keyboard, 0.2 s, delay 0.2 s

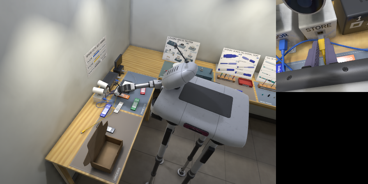R -199 1224 1224, -74 61 27, 33 -3 95, 14. Base. Camera 1276, 4 70 71, 100 -6 0

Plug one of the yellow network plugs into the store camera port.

> a5 w1 x14
